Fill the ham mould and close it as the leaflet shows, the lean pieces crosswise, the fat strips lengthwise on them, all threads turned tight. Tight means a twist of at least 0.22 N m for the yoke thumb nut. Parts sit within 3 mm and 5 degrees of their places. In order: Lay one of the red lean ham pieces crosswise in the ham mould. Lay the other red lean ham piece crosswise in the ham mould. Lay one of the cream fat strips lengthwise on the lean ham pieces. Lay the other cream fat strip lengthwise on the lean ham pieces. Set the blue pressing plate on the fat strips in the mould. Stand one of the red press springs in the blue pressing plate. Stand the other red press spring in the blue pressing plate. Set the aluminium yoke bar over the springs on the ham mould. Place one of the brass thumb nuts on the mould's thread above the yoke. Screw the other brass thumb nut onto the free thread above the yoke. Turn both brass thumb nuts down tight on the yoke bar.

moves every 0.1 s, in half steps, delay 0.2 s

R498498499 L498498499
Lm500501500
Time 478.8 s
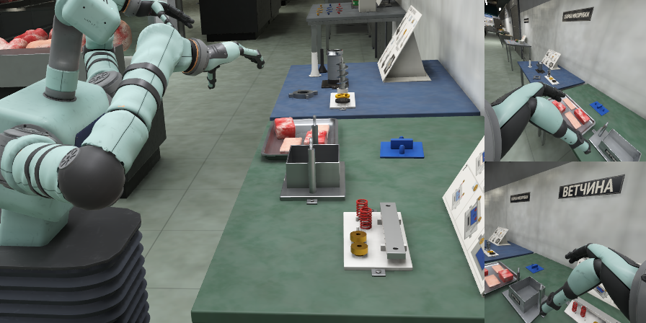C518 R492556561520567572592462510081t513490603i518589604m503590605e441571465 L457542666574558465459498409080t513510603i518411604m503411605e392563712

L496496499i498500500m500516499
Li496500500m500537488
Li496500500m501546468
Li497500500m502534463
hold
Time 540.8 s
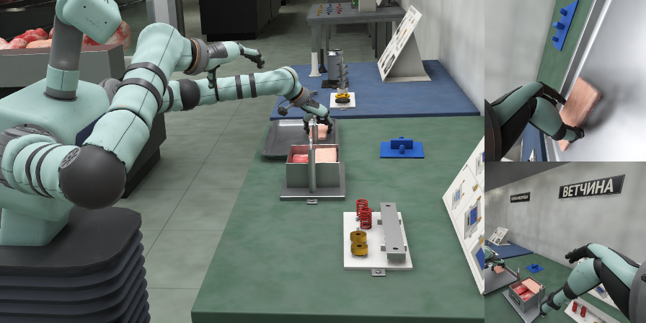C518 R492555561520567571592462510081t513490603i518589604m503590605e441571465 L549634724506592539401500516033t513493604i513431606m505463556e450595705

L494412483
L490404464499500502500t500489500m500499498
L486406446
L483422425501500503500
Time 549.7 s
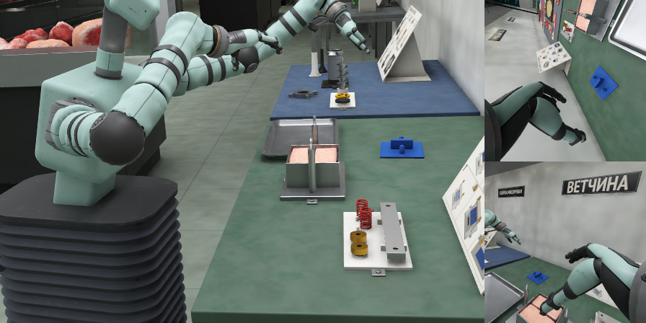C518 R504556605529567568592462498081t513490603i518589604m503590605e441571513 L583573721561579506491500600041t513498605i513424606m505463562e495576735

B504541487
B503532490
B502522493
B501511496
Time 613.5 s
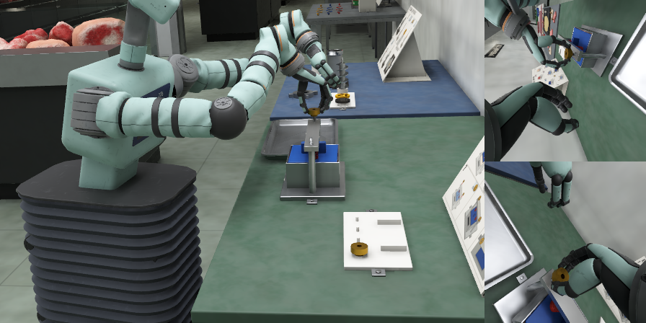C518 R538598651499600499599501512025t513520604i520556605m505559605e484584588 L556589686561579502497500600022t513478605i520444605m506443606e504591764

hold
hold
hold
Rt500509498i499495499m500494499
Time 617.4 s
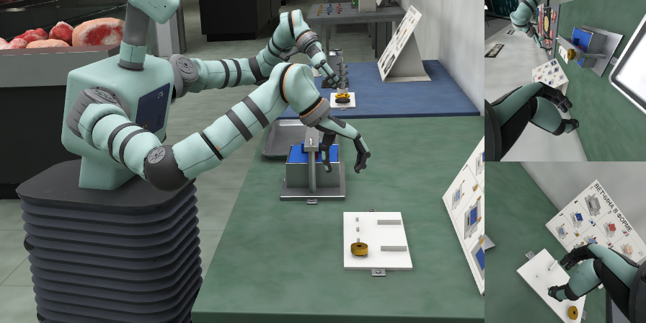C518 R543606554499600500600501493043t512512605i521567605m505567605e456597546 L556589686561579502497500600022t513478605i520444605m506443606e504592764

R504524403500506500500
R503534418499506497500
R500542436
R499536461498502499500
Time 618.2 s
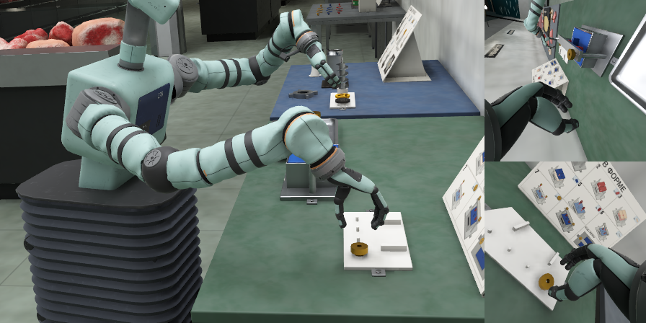C518 R545621522499600501599501486043t512512605i520567605m505567605e455597546 L556589686561579502497500600022t513478605i520444605m506443606e504592764

hold
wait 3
R499496504
hold
hold
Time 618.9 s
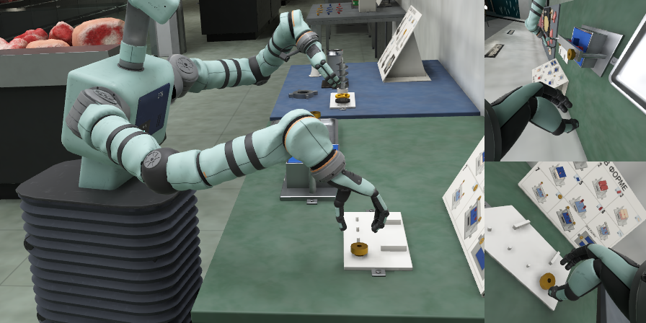C518 R545622522500600500599500486043t512512605i520567605m505567605e455598546 L556589686561579502497500600022t513478605i520444605m506443606e504592764

hold
R497510501
R497526501
R497532501
R497532501
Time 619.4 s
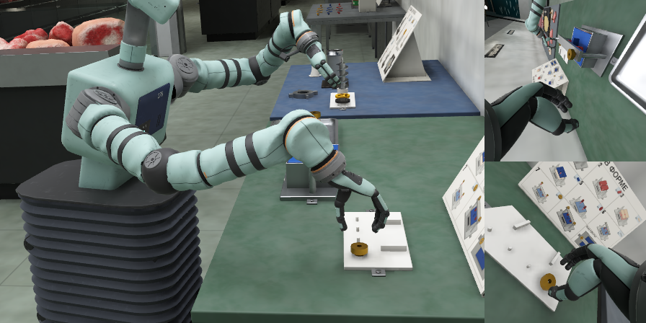C518 R545623522500600500599500486043t512512605i520567605m505567605e455598546 L556589686562579502497500600022t513478605i520444605m506443606e504592764

R497528503
R495522502
R496510500
R497500501
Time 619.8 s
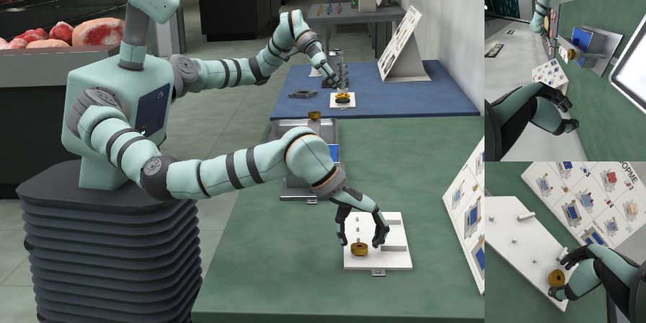C518 R545630522500600500599500486043t512512605i520567605m505567605e454602546 L556589686561579502497500600022t513478605i520444605m506443606e504592764

hold
Rt500503500i499497500m500498500
Rt500509500i499491500m500492500
Rt500502500i500497500m500496500
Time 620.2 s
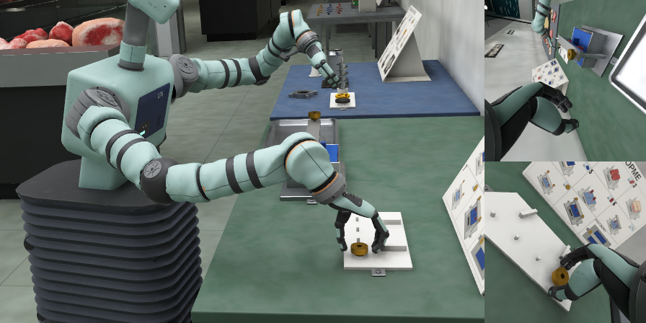C518 R545632522500600500599500486043t512512605i520567605m505567605e454603546 L556589686562579502497500600022t513478605i520444605m506443606e504592764

Rt501506499i500498499m500498499
Rt500502500i500497500m500499500
Rt500504500i500495500m500496501
Rt500504500
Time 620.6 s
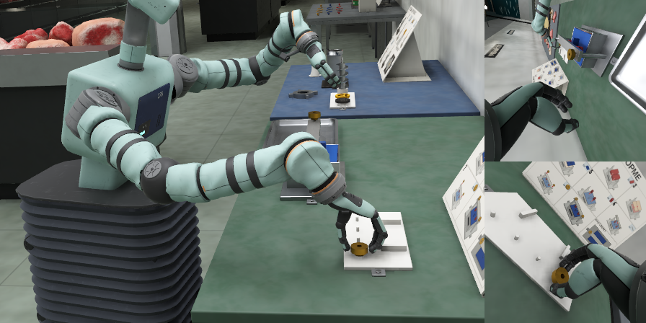C518 R545632522500600500599500486032t513518604i520562605m505562604e454603546 L556589686561579502497500600022t513478605i520444605m506443606e504592764

Rt500499500i500497500m500495500
Rt500504499m500498499
Rt501511498i499495499m500496498
Rt501518495i499493498m500494497
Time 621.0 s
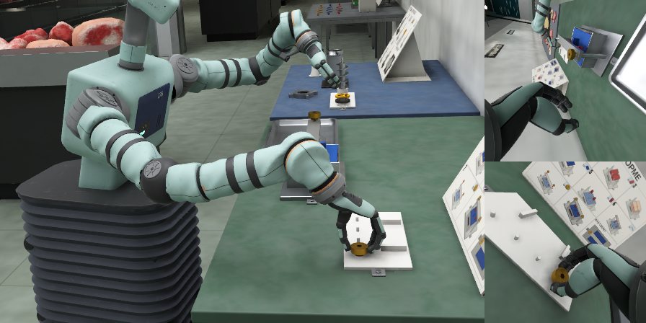C518 R545632522500600500599500486028t513518605i520558605m505559606e454603546 L556589686562579502497500600022t513478605i520444605m506443606e504592764

hold
Ri499492498m500493498
Rt501516496
Rm499492498
hold
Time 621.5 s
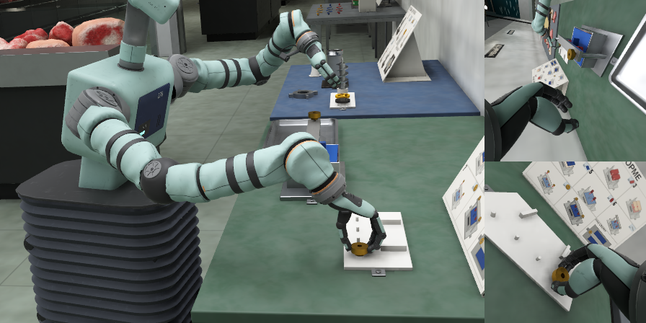C518 R545632522500600500599500486025t513521604i520557605m506559605e454603546 L556589686562579502497500600022t513478605i520444605m506443606e504592764

hold
R497480501 L495498492499496504500t500505500i500495500m500496500
R497462503 L488498481498490510500t500510500i500489500m500490500
R495446519498496499500 L482500468496484518500t500510500
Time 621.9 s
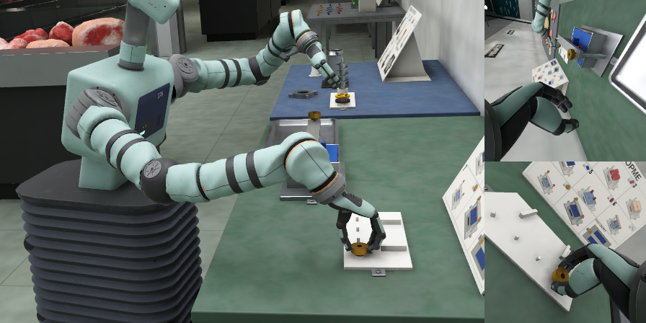C518 R545632522500600500599500486025t513521604i520557605m505559605e454603546 L556589686561579502496500600022t513478605i520443605m506443606e504592764

R490436539498490499500 L479502458492480521500
R486440565500482500500 L476502455490478522500
R483450587502476501500 L475504452491478524500
R481456597502472501500 L476504450490478526500m500499499
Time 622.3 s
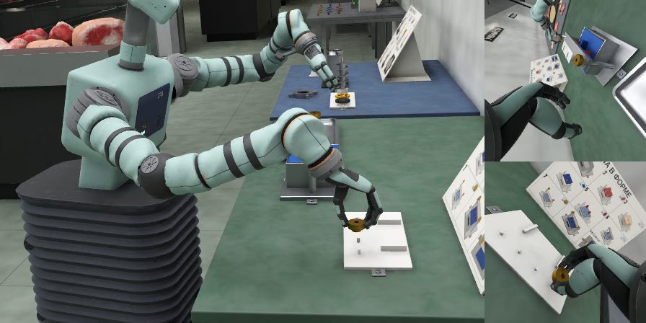C518 R544622526500600499599500490025t513521604i520557605m505559605e453600545 L553590679551586505485503599041t512488605i520433605m506434606e508588759

R482456600502470501500 L477504453490476526500
R482454600502472501500 L477504453490476526500
R482454600502472501500 L475502452488476526500
R481456597502472501500 L475502452489476524500e519498454
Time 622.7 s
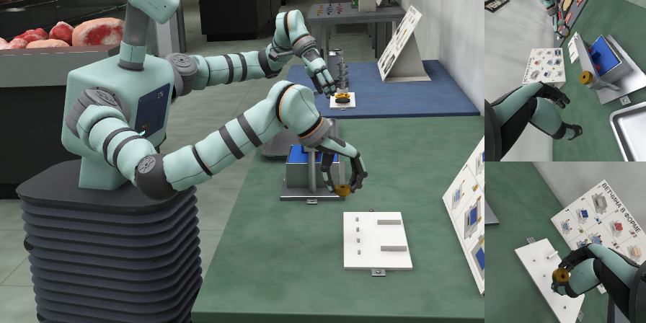C518 R540611549500600499599500512025t513521604i520557605m505559605e452600544 L547592667530595507464504593043t513489605i520433605m506432605e513584751

R480454599502472501500 L477504453491478524500
R482454600502470501500 L479504458492480523500
R482456600502470501500 L481504465493482519500
R482456600502472501500e537484527 L486502475495488513500
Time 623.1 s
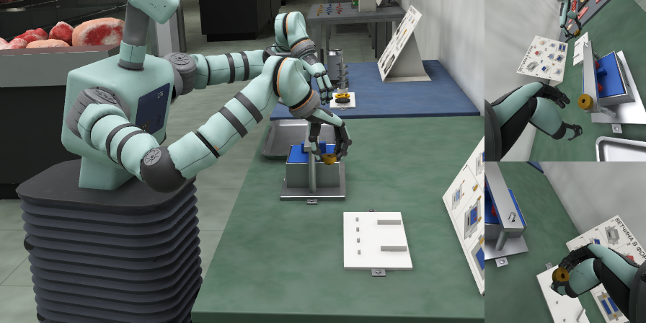C518 R537603568500600499595500530025t513521604i520557605m505559605e455597545 L542593657512599504449503586043t513489605i520433605m506432605e517582742

R483458598502472501500 L489500483495492509500
R483472592502474501500 L494498493
R485488580502478501500
R490506550502486501500 L497496501500500500500
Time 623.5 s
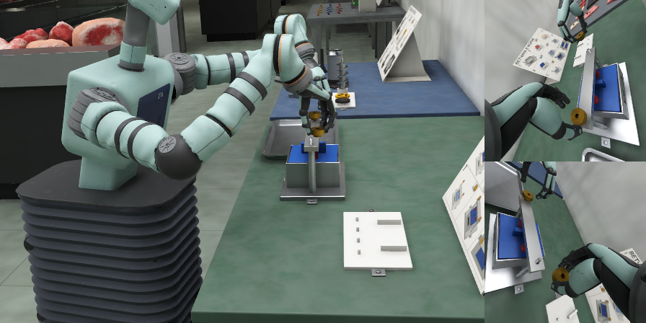C518 R533593592500600499585500552025t513521604i520557605m505559605e461592550 L539595651500600500440500580043t513489605i520433605m506432605e519581737

R494518523
R496514505502498501500
Rt500516496
hold
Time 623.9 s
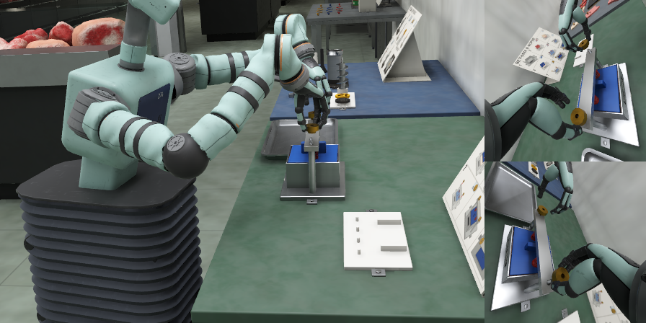C518 R532596602499600500580500559025t513521604i520557605m505559605e465593553 L539594651500600500440500580043t513489605i520433605m506432605e519581737

R497496501
hold
hold
hold
hold
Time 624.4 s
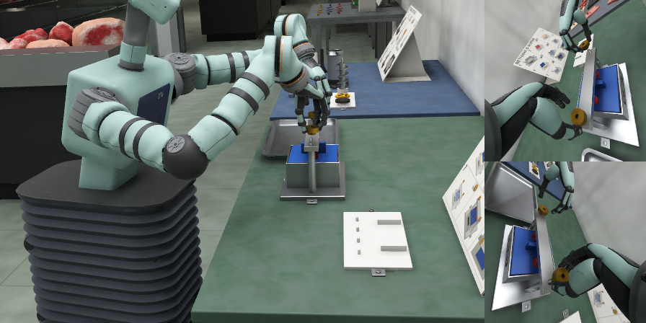C518 R532596601499600500580500560025t512521604i520557605m505559605e464594553 L539594651500600500440500580043t513489605i520433605m506432605e519581737

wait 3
R496498499
R496502500499500497500
R496504500500500496500
R496506500
R496508500
R496508500
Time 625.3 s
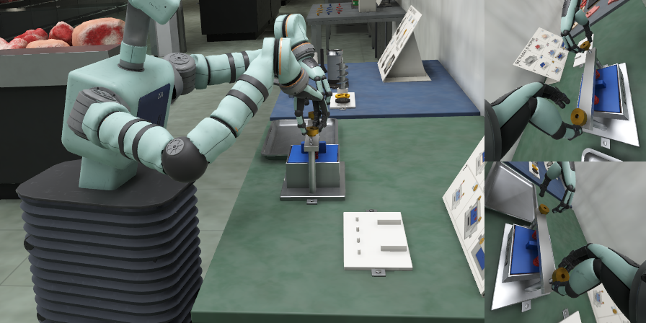C518 R531597601501600500580499560025t512521604i520557605m505559605e464595553 L539594651500600500440500580043t513489605i520433605m506432605e519581737

R496506500
R497508501501500498500
R497506501e502518507
R497502501
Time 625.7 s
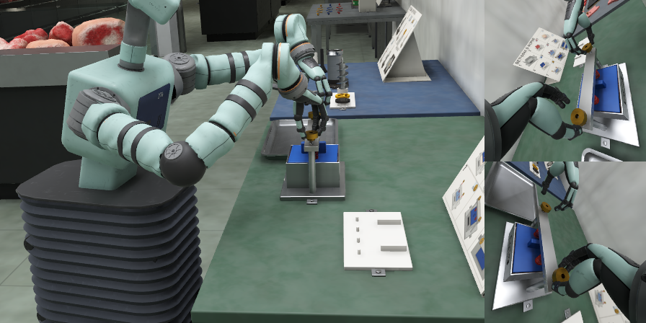C518 R531599601501600500580499560025t512521604i520557605m505559605e463597552 L539594651500600500440500580043t513489605i520433605m506432605e519581737

hold
hold
Rt501511497i499494498m500494498 L496512500t500498500i500502500m500502500
Rt500503500i500498500m500498500 L496526500t500493500i500503500m500503500
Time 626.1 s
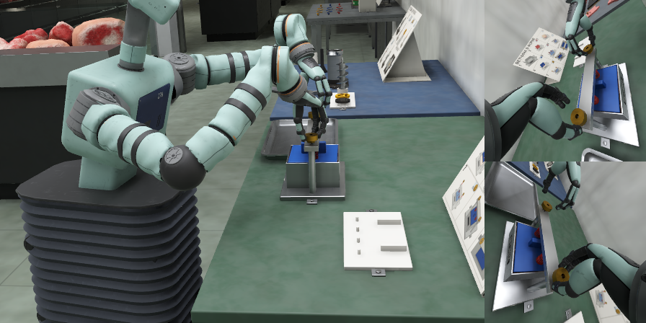C518 R531601601502600501580498560024t512521604i520557605m505559605e463599553 L539594651500600500440500580043t513489605i520433605m506432605e519581737

Rt500499500i500501500m500501500 L496528499t500499500i500501500m500502500
R498498495t500499500i500502500m500502500 L492522499
R500500470499500502500t500499500i500502500m500502500 L470512500t500502500
R500500447499500504500t500498500i500502500m500502500 L446502501
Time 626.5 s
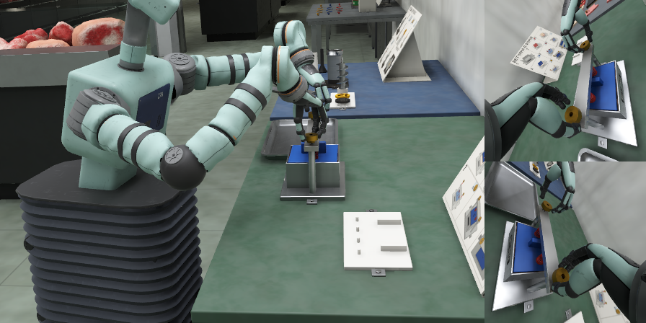C518 R531601601502600501580498560027t512519605i520557605m505559606e463599553 L538599651500600500440500580038t513485605i520435605m506435605e518584737

R484500445t500494500i499502500m500506500 L446498512
R464498459i499499499m500504500 L459496530
R444496490t501496500i500497499 L484496549500500500500m499508500
R437496521i500497499 L513496562m498508499
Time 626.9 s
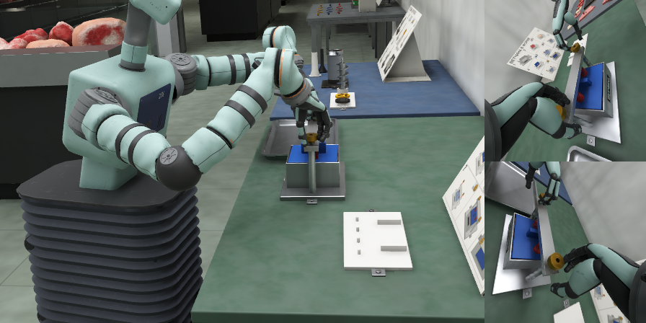C518 R531601593500600500580500560036t512517605i520568606m505563606e459598550 L530601651500600500440500580043t512487605i520434605m506428606e518583740

R460498551e497506501 L548498550m498507499e487518529
R492500567i501500500e527504520 L568502523m498503500
R520502554m501505500e536500528 L557504489m499500500
R536504528m501508501e536500530 L534502466m500498500
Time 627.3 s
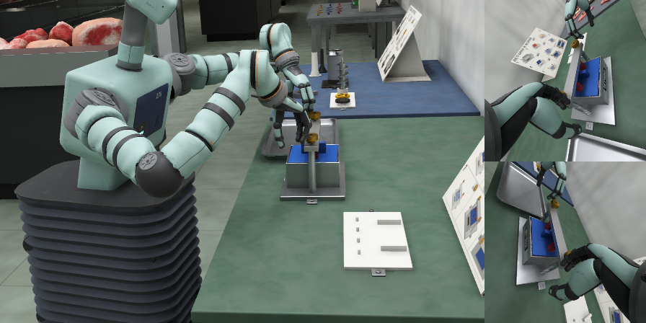C518 R519601595501600500581499559038t513513605i519565605m504561605e454599545 L531600661501600499441501580039t512487605i520434605m506437605e513584749

R540502496m501508501e525502524 L500500455i501493501m500497501
R537498469m500506501 L468498454i502493501
R528496453500500500500 L449496460i502495500
R516494451m499499500 L440494471i502503500m500499500
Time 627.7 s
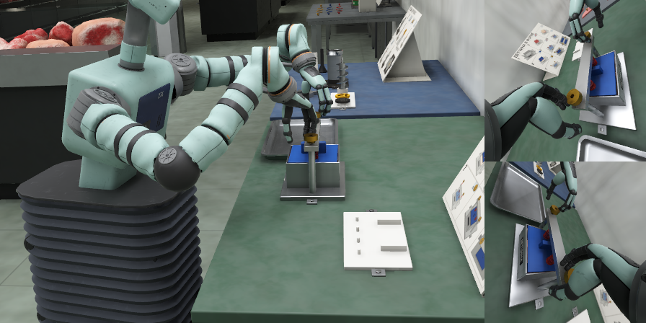C518 R526601603500600500580500560041t513513605i520565605m507567605e460599551 L540602657500600500440500580038t513487605i518436605m505436605e516586743

R493494457m499497500 L445494499i502504500m501505499
R468496467i498493500m500497500 L458494527i500503500m501509498
R448496491i499492500m500497500 L486496550i500503500m500509498
R439496520i500494500 L516496561
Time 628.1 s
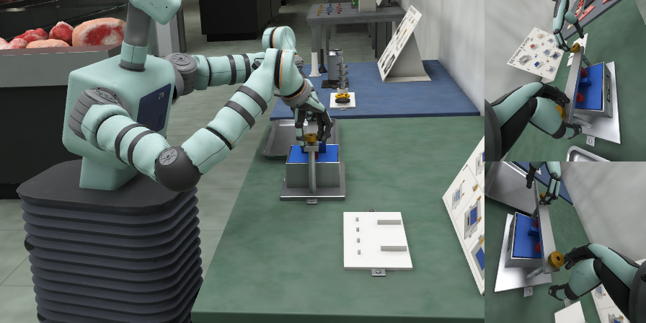C518 R530602592499600500580500560044t513513605i520571605m505569606e459598550 L530602651500600500440500580044t513487605i520431606m506429606e518583740

R460498551e498506499 L547498547m498505499
R490500567i501501500e525506520 L565502520m499501500
R518502556i501502500 L555502489m499499501
R538504531m501508501 L533502468i500495500m500497501
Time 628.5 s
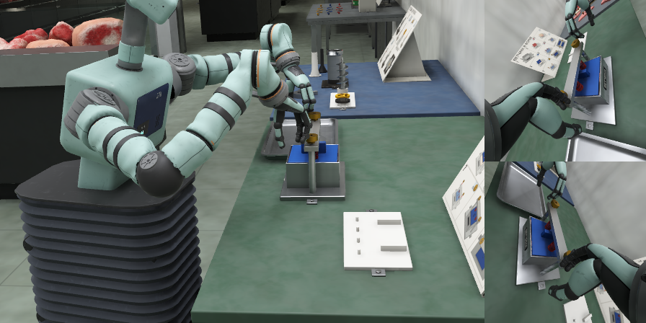C518 R519601595501600500580500559037t513513605i519563605m505561605e454599545 L532601661501600500440501580038t513487605i520434606m506438604e513583750

R542502496i500502500m500507501 L499502457i500491501m500497501
R535498468i500501500m500505500 L468498454i501490500
R526496454 L448494457i502492500e512502468
R514494450m499499500 L437494468i503501500
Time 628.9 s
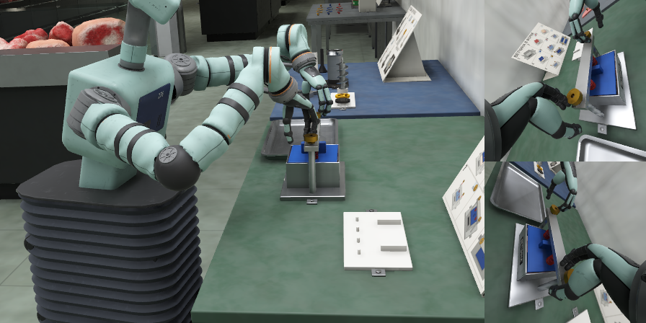C518 R527602603499600500580501560041t513513605i520565605m506568606e461598551 L540602657500600500440500580037t513487605i518438605m506436605e516585744

R493492457m500497500 L443494498i502503500
R469494467i499493500m500497500 L460494528i500504500m500508499
R447496493i500493500e468512477 L487496553m499507498
R439496520i500493500 L515498563i499503500m499505499
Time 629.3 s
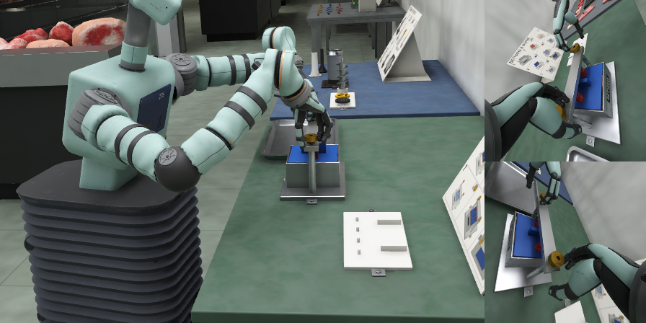C518 R530602592499600500580500560044t513513605i520570605m505568605e459598549 L530602651500600500440500580044t513487605i520430605m506430606e518583740

R458498551 L547500547m498504499
R488500566i500501500 L564502517i500501500
R518502556 L554502488m499499500
R538504531i500503500m501507501 L531500467i500495501m500497501
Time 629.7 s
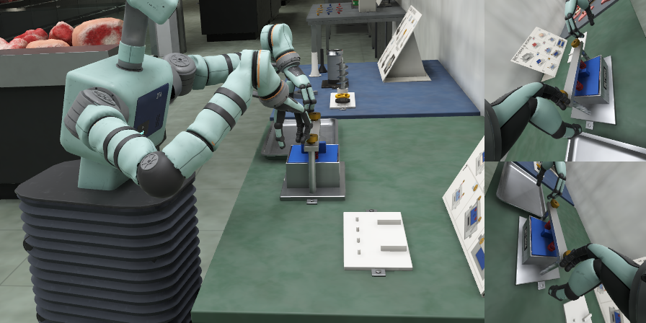C518 R519601595501600500580500559037t513513605i520563605m505561605e454599545 L532601661501600500440501580039t513487605i520434605m506437604e513584750

R541502498m500507501 L499500457i501492501
R537498469m500505501e515506516 L468498454i502491501
R526496452m499501500 L448496457i502493500
R514494452m499499500 L439492469i502502500
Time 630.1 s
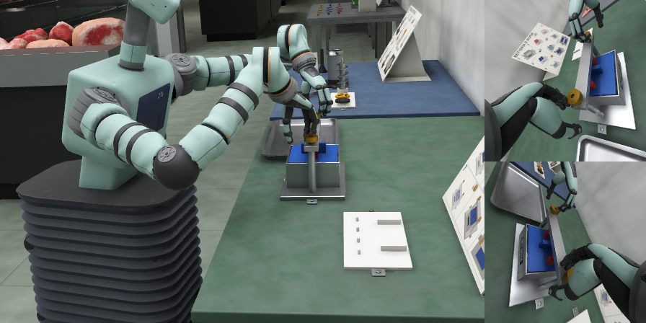C518 R525602603499600500580501560040t513513605i520565605m506565605e460598550 L540602658500600500440500580037t513487605i518439605m505436605e516585744

R491494456i500495500m499498500 L443492498i501503500e500502500
R469494469i500493500m500497500 L458494527i500504500m501508499
R449496494i500493500 L485498552m500508499
R439498522i500494500 L515498563m499506499
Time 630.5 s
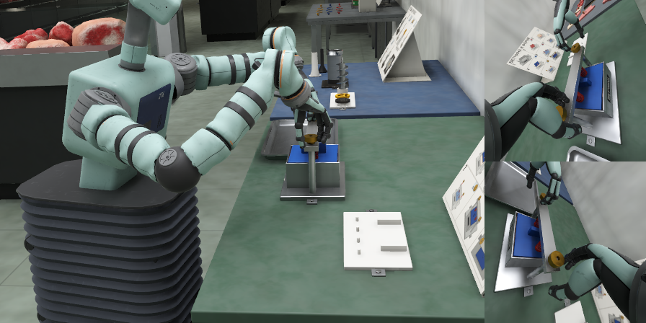C518 R530602592499600500580500560044t513513605i520570606m505568606e459598549 L530602651500600500440500580044t513487605i520431605m506429606e518583740

R458498551 L547498547i500501500m498504499
R488498566i500501500e523504519 L565502520
R518502556i500502500m501505501 L554502488m499499500
R538504531m501507501 L531500467m500497501
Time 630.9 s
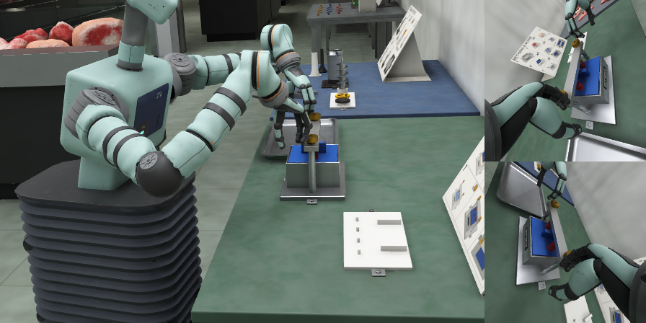C518 R519601595501600500580500559037t513513605i520563606m505561605e453598545 L532601661501600500440501580039t513487605i520434605m506438605e513584750

R542502496i500501500m500507501 L497500456i501493501
R536498473 L472498455i501492501
R523496483 L475496459m500499500
R512492502 L490494471
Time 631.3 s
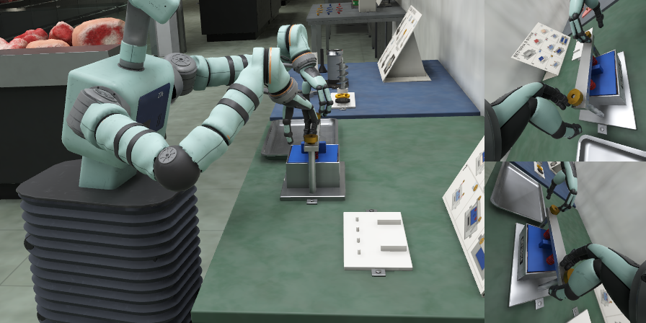C518 R525602603499600500580501560040t513513605i520565606m506566605e460599551 L540602658500600500440500580037t513487605i519439605m505436605e516585744

R505494508m499497500 L498494489i501503500
Li500503500
R500498504
L500496500
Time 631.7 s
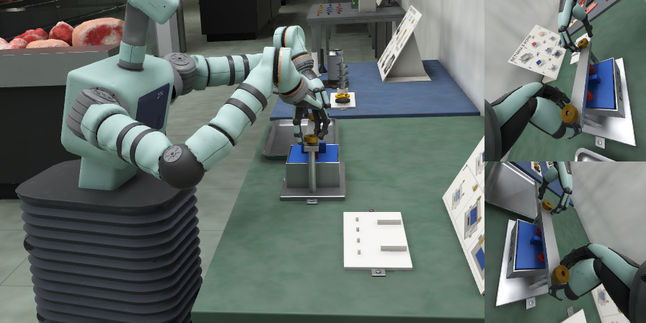C518 R531602600499600500580500560042t513513605i520565606m506569606e463598553 L538602651500600500440500580041t513487605i520431606m505435605e518585739

L498496499
hold
hold
hold
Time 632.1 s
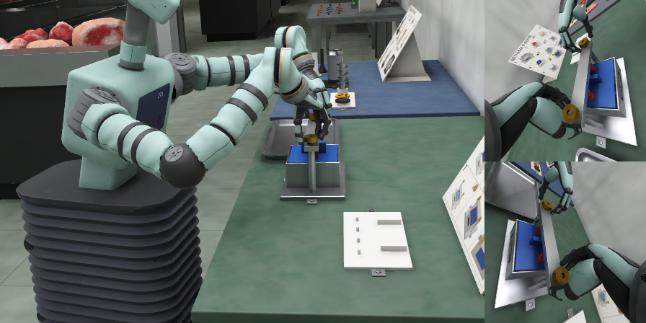C518 R531602601499600500580501560040t513513605i520565606m505566606e463598553 L538602651500600500440500580040t513487605i520434606m505435605e518585738

hold
hold
R500498470 L469498497
R499498444501500498500 L441500497e500500500
R485496448 L440498506e497500508
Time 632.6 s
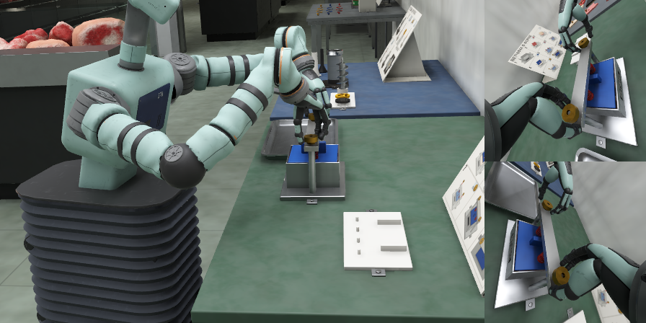C518 R531602600499600500580500560040t513513605i520565606m505566606e463598553 L537602651500600500440500580040t513487605i520434606m505435605e518585739

R466496464 L451496522
R447496493e470510478 L482496553m500504499
R439498520i501497499e475512482 L520498572m500501500
R458498551 L558498556
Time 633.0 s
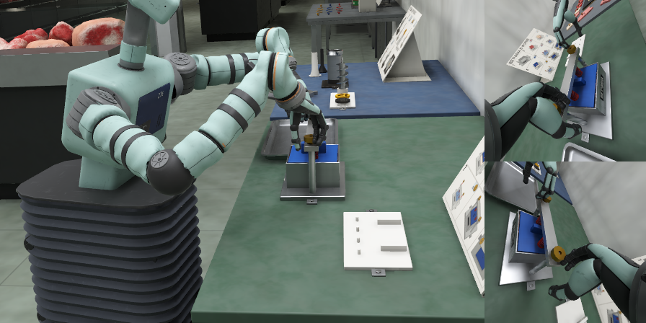C518 R527602590501600500580499560041t513513605i519566606m505566606e457599548 L527602654501600500440501580040t513487605i520434606m506434605e517583742

R491498565 L581504524
R520500556i500501500m501505500 L561502486m499499500
R537504533m502510501 L525500460
R541504498m501512502 L491498454
